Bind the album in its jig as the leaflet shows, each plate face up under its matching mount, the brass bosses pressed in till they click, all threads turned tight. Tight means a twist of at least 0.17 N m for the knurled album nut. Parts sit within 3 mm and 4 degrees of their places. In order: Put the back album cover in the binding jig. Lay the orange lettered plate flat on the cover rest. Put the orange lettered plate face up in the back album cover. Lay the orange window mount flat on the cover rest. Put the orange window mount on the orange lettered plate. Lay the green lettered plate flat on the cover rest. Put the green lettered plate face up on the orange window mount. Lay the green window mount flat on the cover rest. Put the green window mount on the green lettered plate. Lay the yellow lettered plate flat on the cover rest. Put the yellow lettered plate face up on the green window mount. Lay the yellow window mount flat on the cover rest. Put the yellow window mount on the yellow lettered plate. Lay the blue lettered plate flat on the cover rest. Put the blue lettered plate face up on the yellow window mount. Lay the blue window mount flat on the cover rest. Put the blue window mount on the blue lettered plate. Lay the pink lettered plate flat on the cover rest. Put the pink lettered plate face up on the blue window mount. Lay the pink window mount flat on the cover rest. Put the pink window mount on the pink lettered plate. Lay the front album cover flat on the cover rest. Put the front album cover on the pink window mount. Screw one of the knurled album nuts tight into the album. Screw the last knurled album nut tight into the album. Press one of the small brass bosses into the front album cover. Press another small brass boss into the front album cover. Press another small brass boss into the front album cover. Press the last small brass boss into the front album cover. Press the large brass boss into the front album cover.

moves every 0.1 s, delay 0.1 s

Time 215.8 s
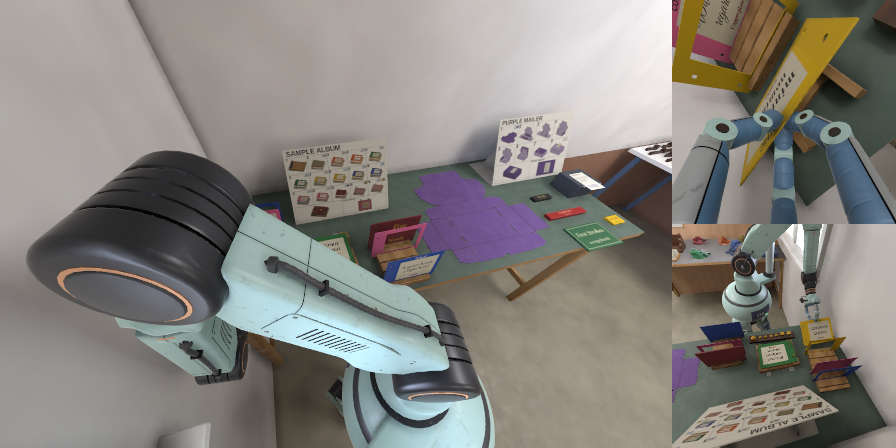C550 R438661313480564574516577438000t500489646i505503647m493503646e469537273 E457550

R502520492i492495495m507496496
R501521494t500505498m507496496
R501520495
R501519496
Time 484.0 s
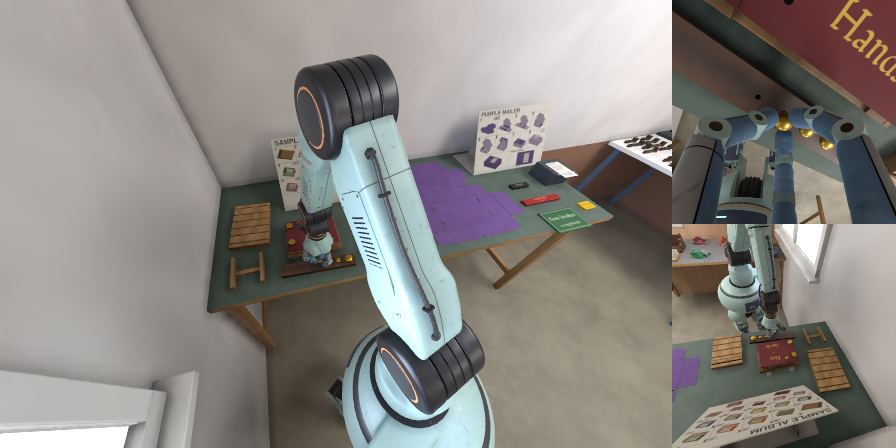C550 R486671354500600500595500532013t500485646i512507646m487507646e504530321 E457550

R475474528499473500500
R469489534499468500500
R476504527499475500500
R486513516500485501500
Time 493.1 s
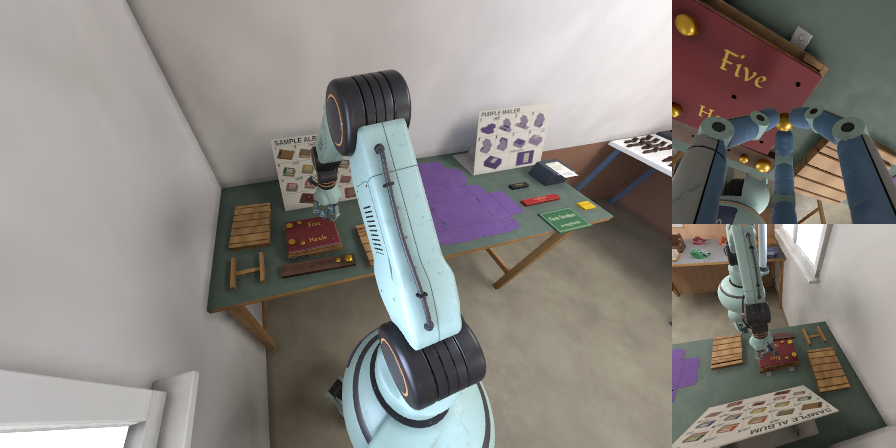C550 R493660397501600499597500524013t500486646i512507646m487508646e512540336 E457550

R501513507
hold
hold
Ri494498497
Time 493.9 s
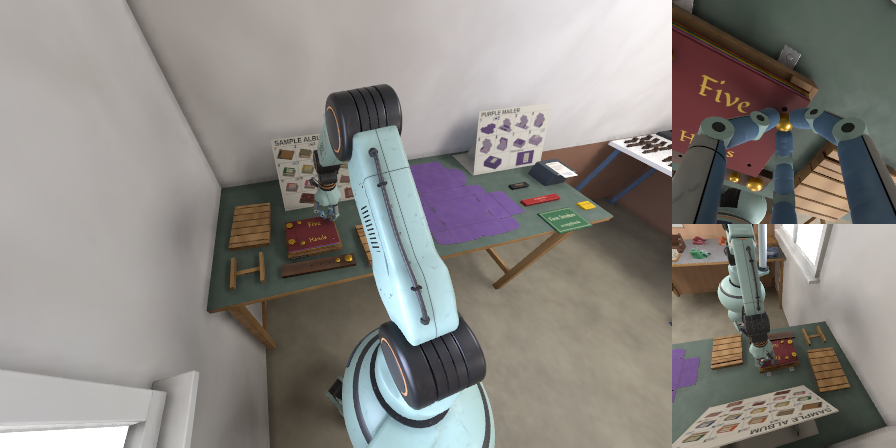C550 R492664401500600500597500523013t500486646i512507646m487508646e511544339 E457550

hold
R500500500
hold
Rt500505498i494496497m508496497
R501502499t500509496i490494495m512494494
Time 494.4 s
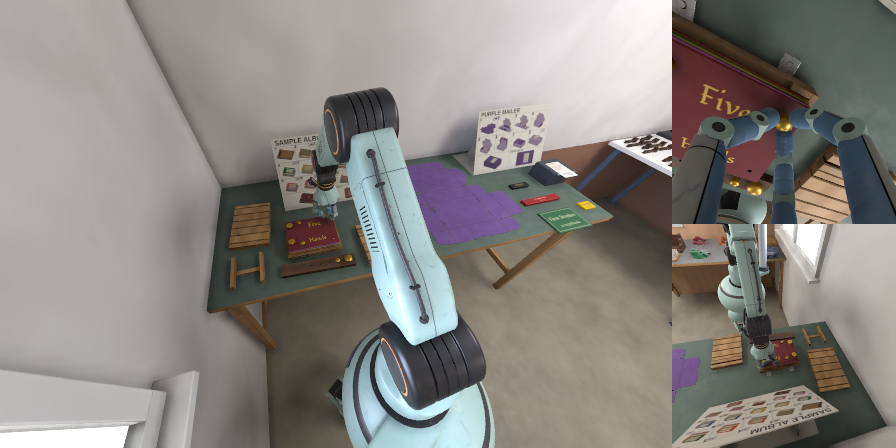C550 R491665402500600500597500523013t500486646i512507646m487508646e510545340 E457550

R502503499i489493494m513494493
R501504500
R500505500i488494494
R500506500
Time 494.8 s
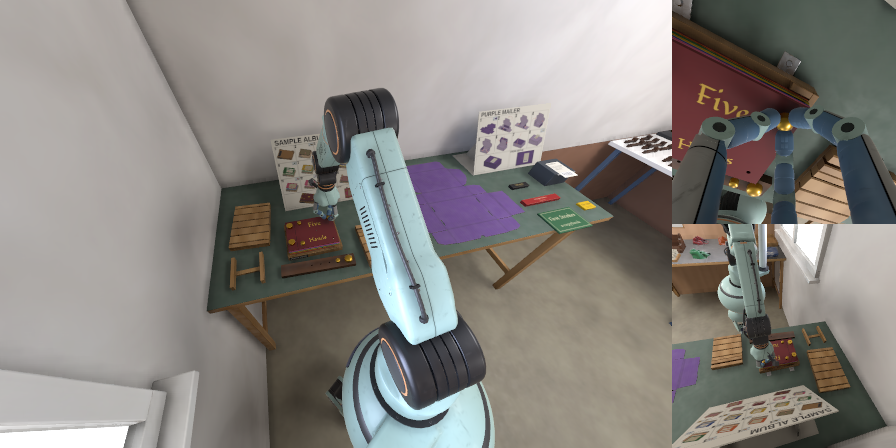C550 R491666401500600500597500523011t500487646i512507646m488508646e510546340 E457550

R500506500
R500506500
R500506500
R500500500
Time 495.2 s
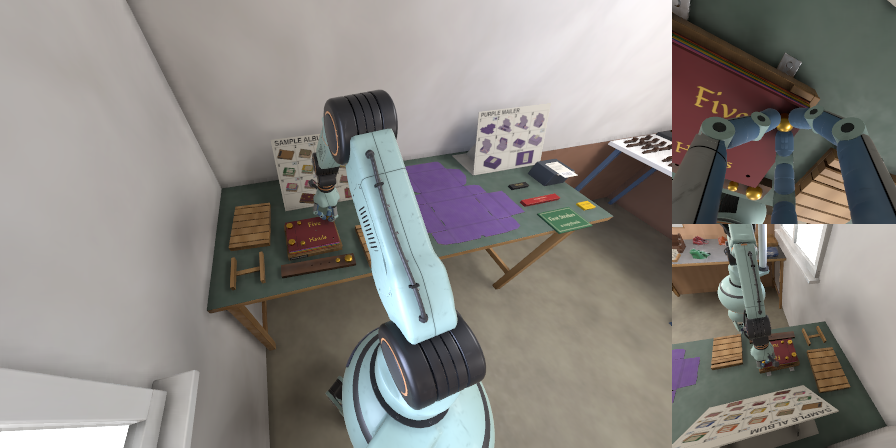C550 R491667402499600500597500523011t500487646i512507646m487508646e510546341 E457550

hold
hold
hold
hold
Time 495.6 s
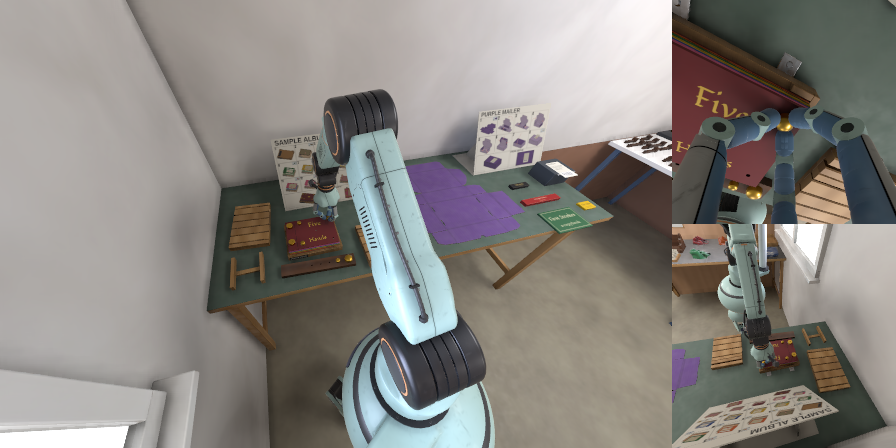C550 R491667401500600500597500523011t500487646i512507646m488508646e510546340 E457550

hold
R500499500
R500498500
R500498500
hold
Rt500504498i494497497m506497498
Rt500499500i497498498m503498499
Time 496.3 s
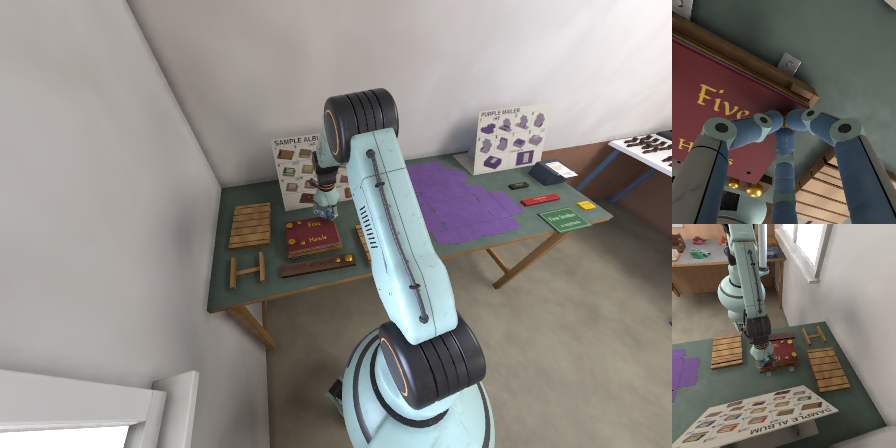C550 R491666401500600500597500523004t500492644i509505645m490506644e510545340 E457550

R500500500
R500491498t500497501i499500499m501499499
R501479494t500493502i504503501m497502501
R504472478t500491502i508505502m493504502
R508474461m493504502
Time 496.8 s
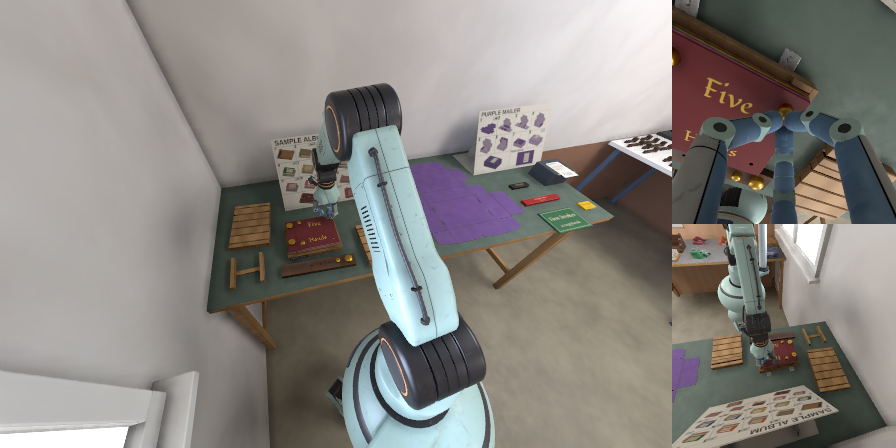C550 R492659399500600500597500523009t500487645i510506645m490506645e512539334 E457550

R511482450499500499500t500496501
R512494447i502501501
R512507448
R512518450
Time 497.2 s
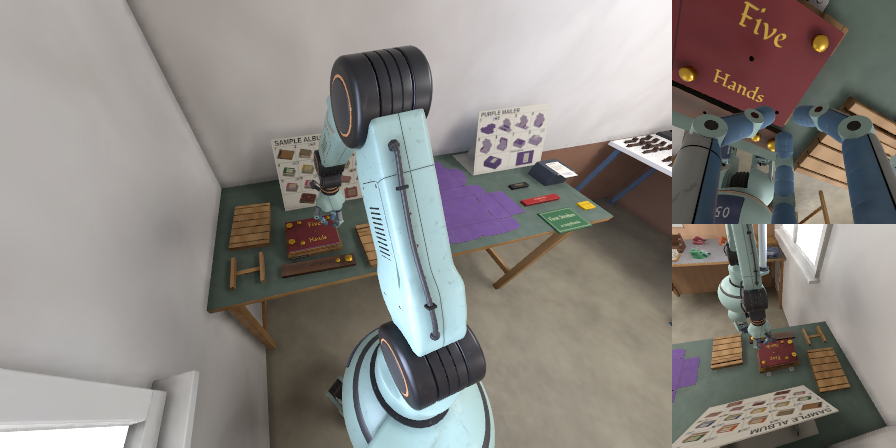C550 R496654380500600500597500523021t500482647i516509646m484509646e514528324 E457550

R511527456
R510532462
R507530474
R504523487
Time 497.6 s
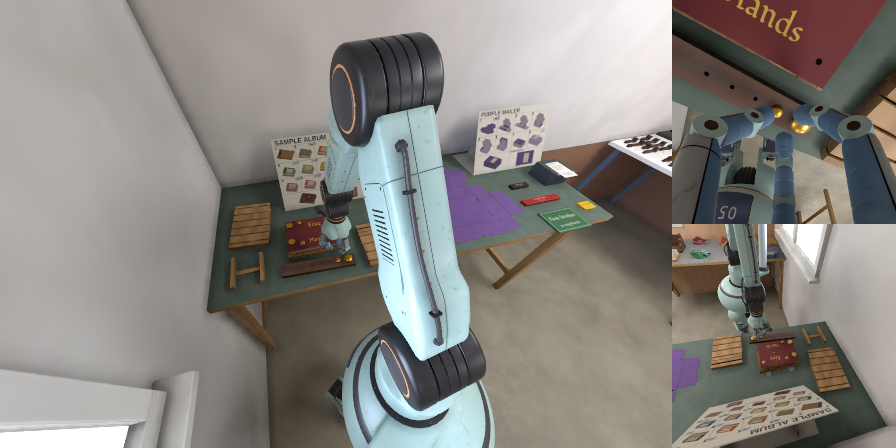C550 R502666359500600500597500523021t500481647i517510647m484509646e513527322 E457550

R502513496
hold
R500500500
hold
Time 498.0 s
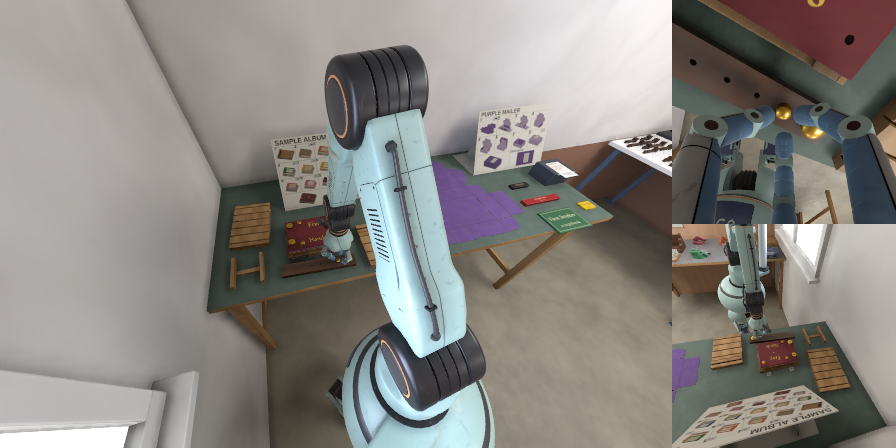C550 R502671357500600499597500523021t500481647i517510647m484509646e512529324 E457550

hold
R499502500
R499505500
R499506500
R499506500
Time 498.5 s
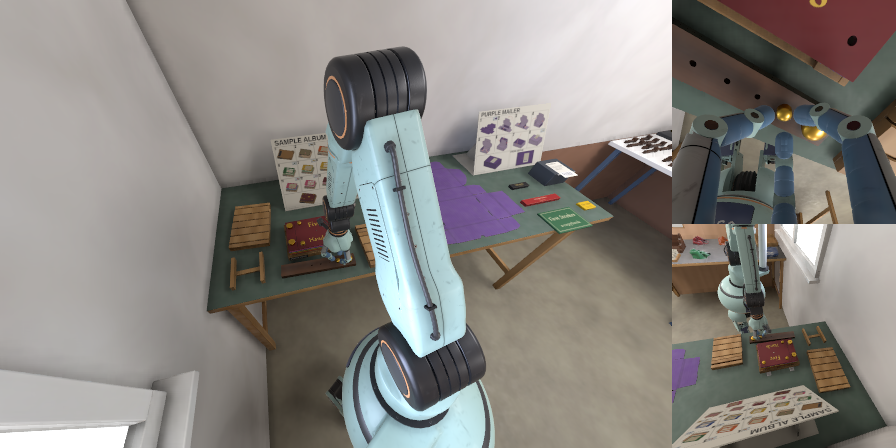C550 R502672357500600499597500523021t500481647i517510647m484509646e512530325 E457550

R499506500
R500505500
R500505500
R500506500
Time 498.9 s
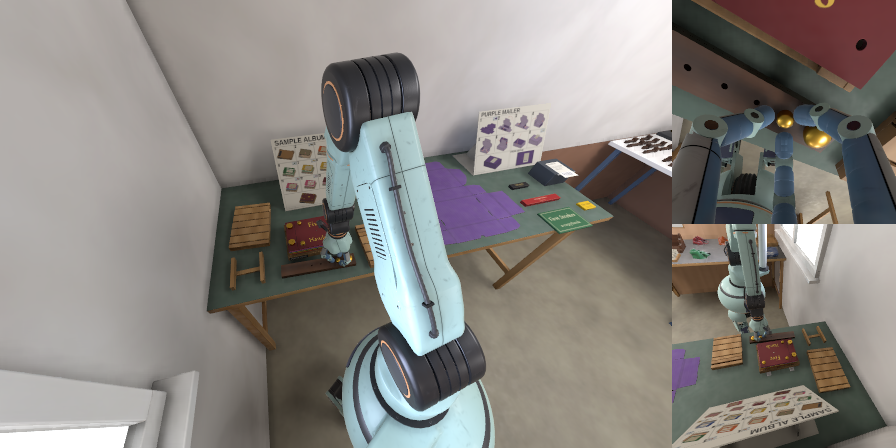C550 R502674357501600499597500523021t500481647i517510647m484509646e511531327 E457550

R500506500
R500500500
hold
hold
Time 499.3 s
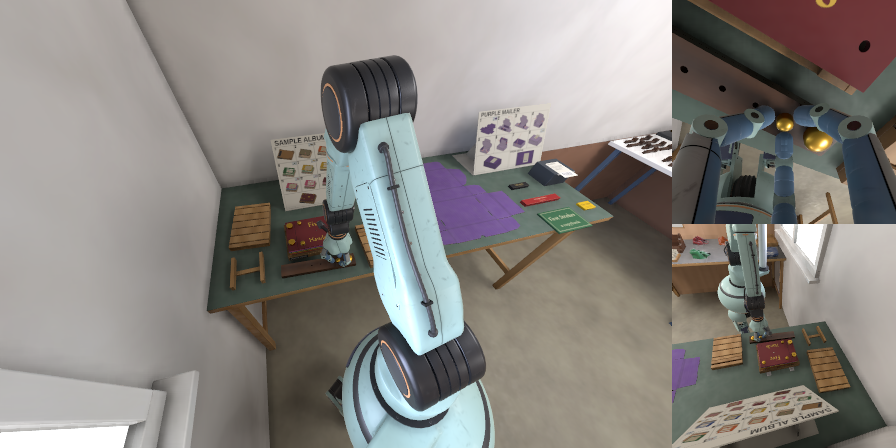C550 R502675357500600500597500523021t500481647i516510647m484509646e511532327 E457550

hold
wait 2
Rt500505500i496497500m504498500
hold
R500501500t500505500i495497500m504498500
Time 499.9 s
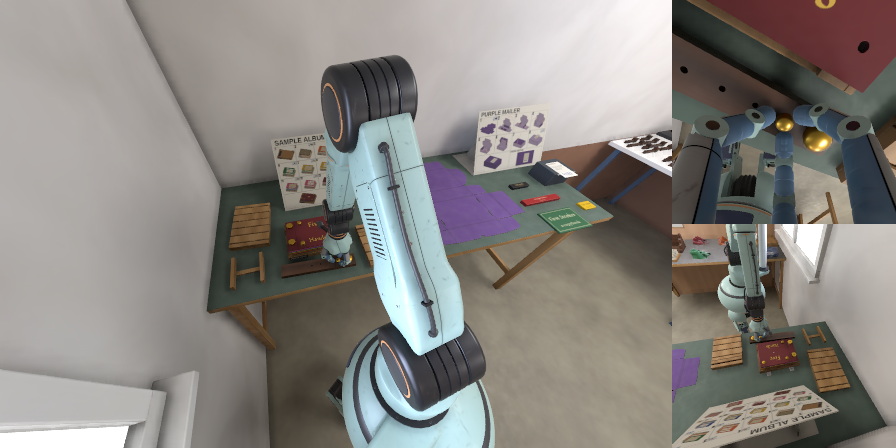C550 R502675357500600500597500523018t500484647i516509647m485509646e511532327 E457550

Rt500505500i494497499m499500500
R500502499t500500499i494497499m499500500
Ri494496499
Rt500499499i494496499
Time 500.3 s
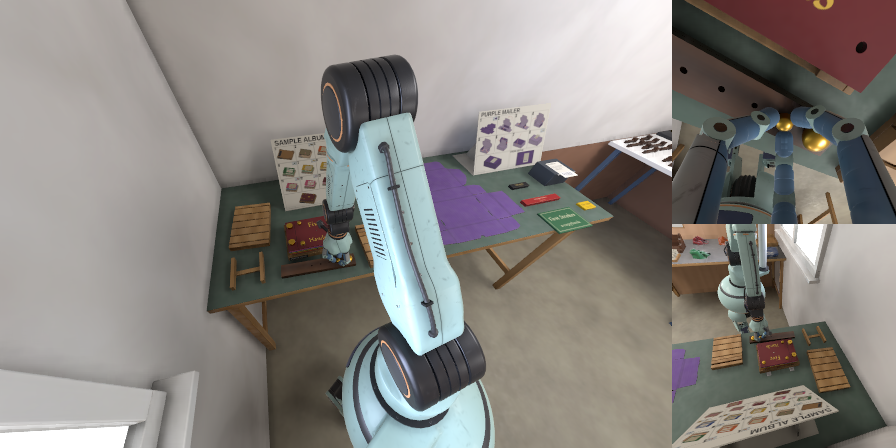C550 R502675357500600500597500523015t500485647i513508648m485509647e511532327 E457550

Ri494496499
Ri497498498m501500499
Rt500503499i494495496m506497498
Rt500504498i492495495m507496497
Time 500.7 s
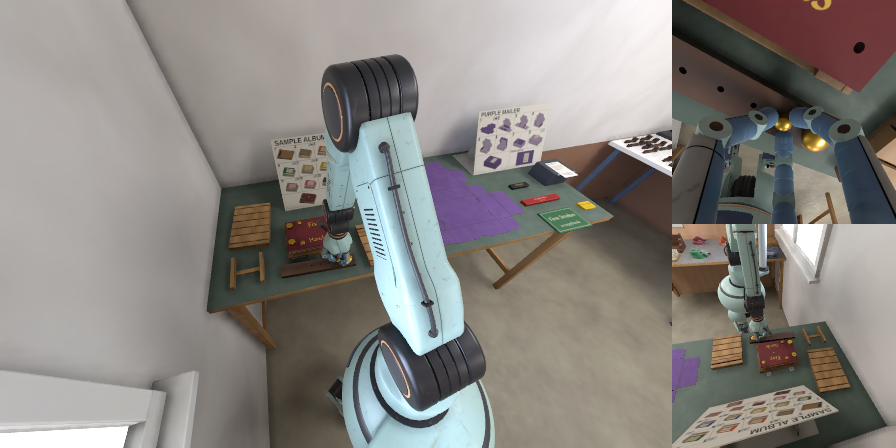C550 R502675357501600500597500523014t500485646i512508647m486508646e511532327 E457550

hold
Ri493496497
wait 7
R500501500
R500500500
R500497500
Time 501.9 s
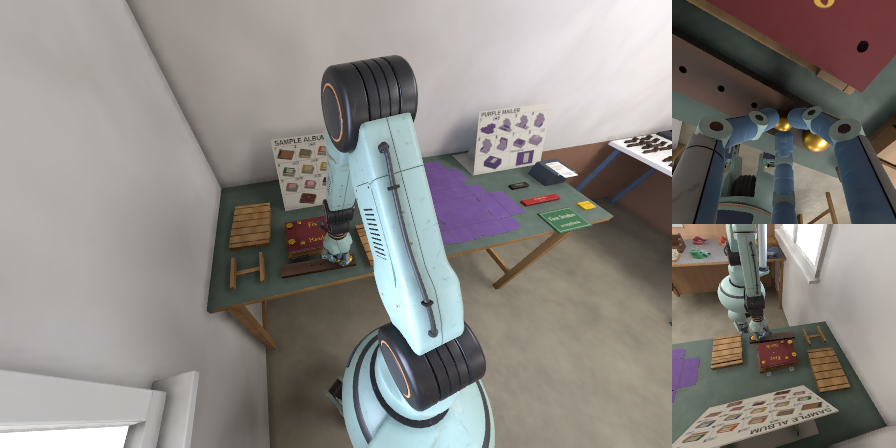C550 R502675357501600500597500523012t500486646i511506647m486508646e511532327 E457550

R500491501t500503499i494497498m504497498
R500481505i496499498
R498474513i498499499m501500500
R497475529t500501500i498498499m501500500
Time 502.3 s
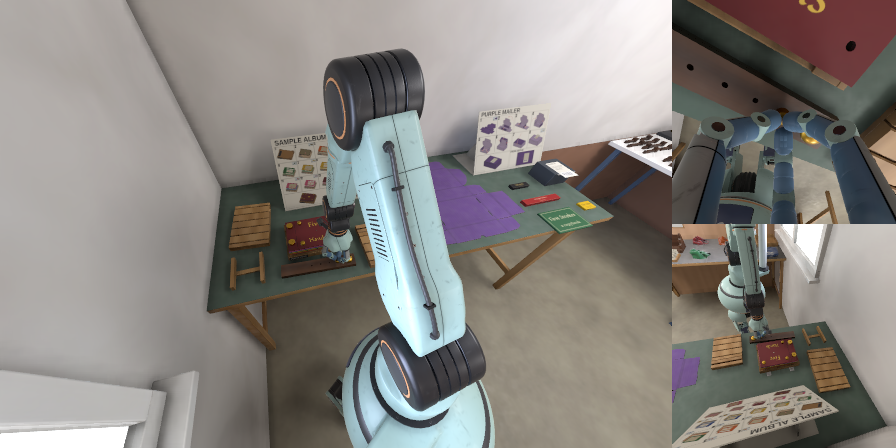C550 R502671358500600499597500523004t500489645i506504645m490505645e512529324 E457550

R496482534t500501502i499499502m501500502
R498492520t500501502
R499499505501500500500t500503501i498499501m502499501
Rt500505500m504498500
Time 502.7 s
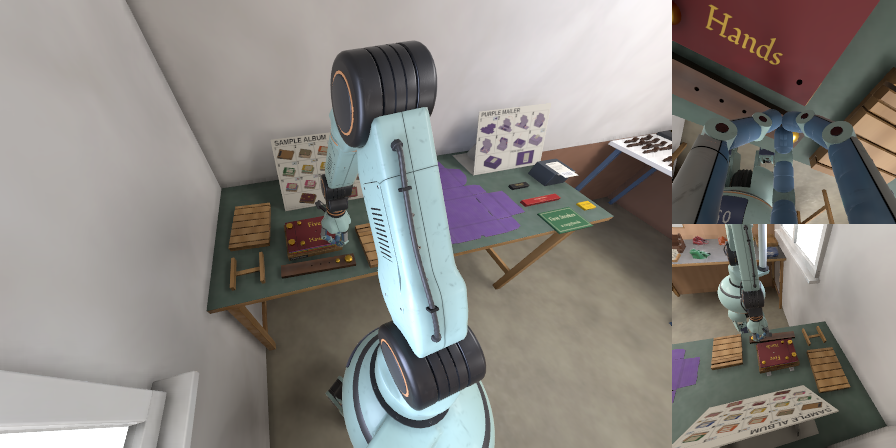C550 R501663369500600499597500523003t500489647i505503647m490505647e514528323 E457550

R500500499t500506500m505498500
Rm505497500
R500500499t500493499i508504499m495503499
R501497493t500489499i511505499m492505499
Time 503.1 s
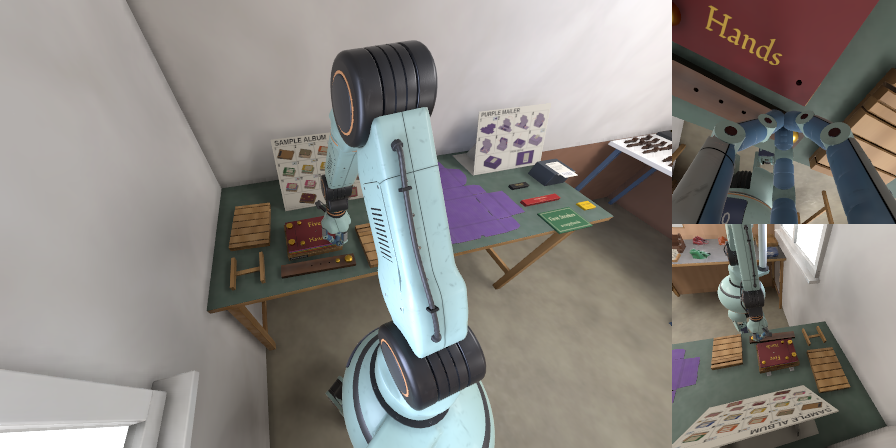C550 R501663369500600500597500523000t500492648i506504648m492504648e514528324 E457550

R502498485m492505499
R503509475
R504519472
R503520481
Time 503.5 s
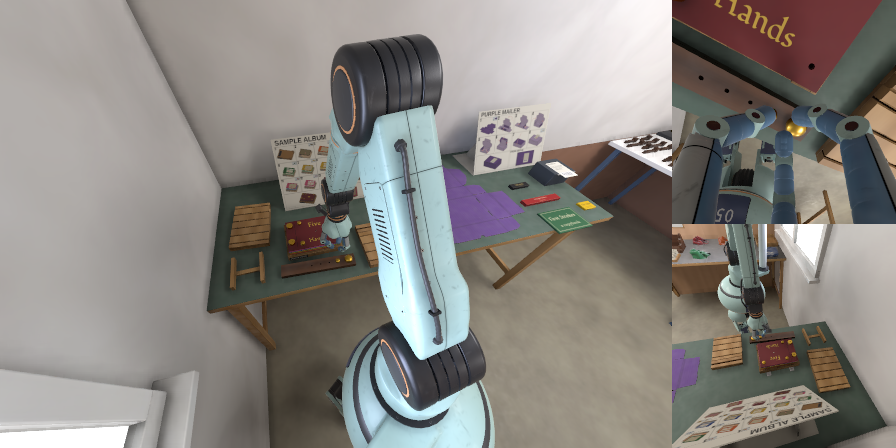C550 R501664362500600500597500523020t500482647i516509646m485509647e514526321 E457550

R501516491
R500508497
hold
R500500500
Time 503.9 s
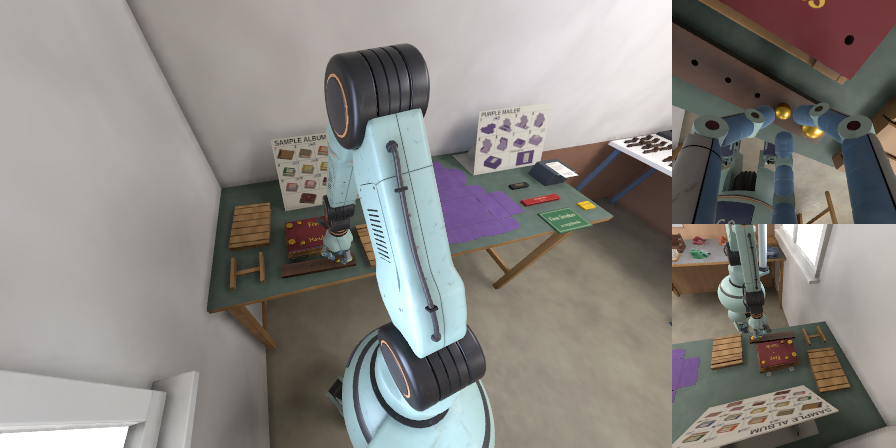C550 R502671357500600500597500523021t500482647i516509647m484509647e512529324 E457550

hold
R500501500
R500503500
R500505500
R499505500
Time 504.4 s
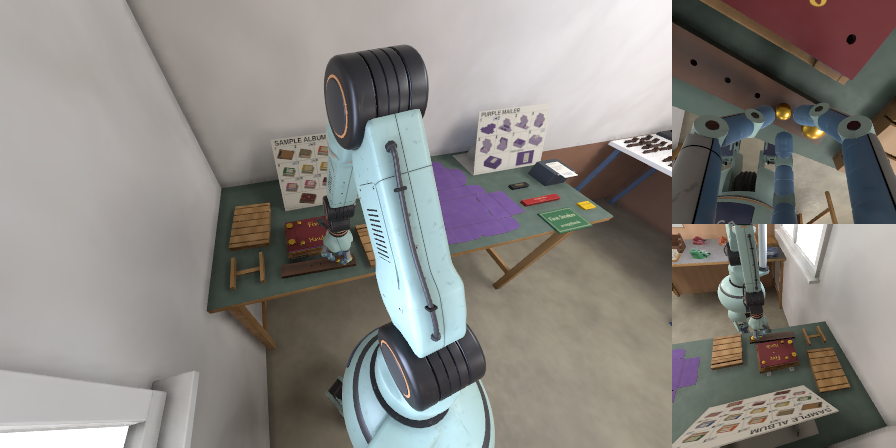C550 R502671357500600500597500523021t500482647i516509647m484509647e512529324 E457550

R499505500
R500506500
R500506500
R500505500
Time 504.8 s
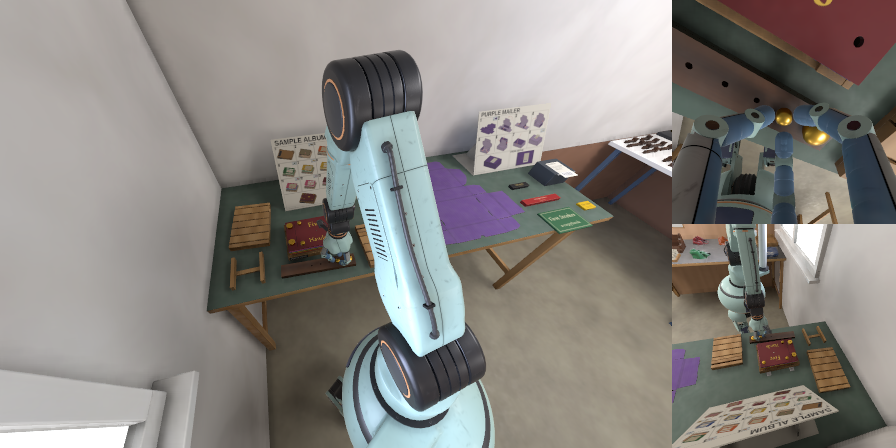C550 R502674357500600500597500523021t500482647i516509647m484509647e511531327 E457550

R500505500
R500506500
R500500500t500499500
hold
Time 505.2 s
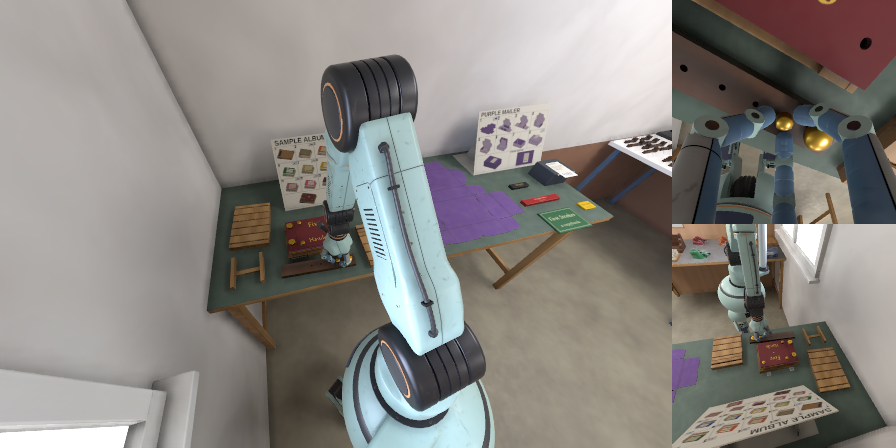C550 R502675357500600500597500523021t500482647i516509646m484510647e511532328 E457550

hold
hold
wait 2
Rt500504500i497498500m503498500
R500501499t500505500i496498500m504497500
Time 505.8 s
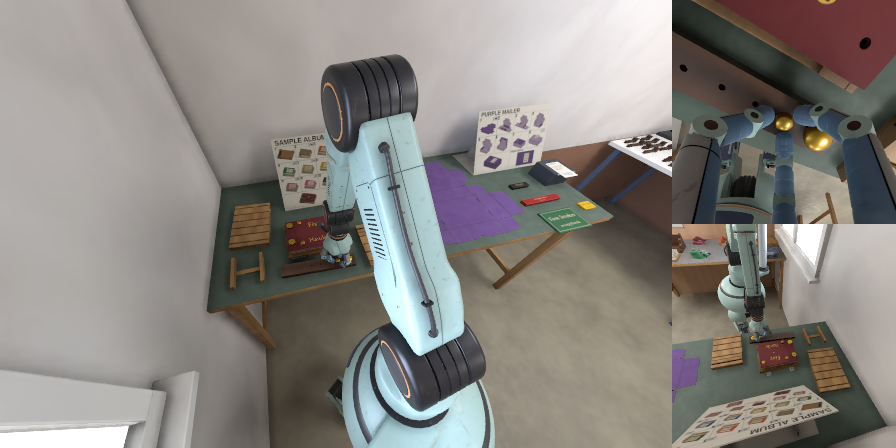C550 R502675357500600500597500523021t500482647i516509647m484509647e511532327 E457550

Rt500505500i496498500m505497500
Rt500505500i496498500m504497500
Rt500500499i500500499m505497500
Rt500499499i500500499m506496499
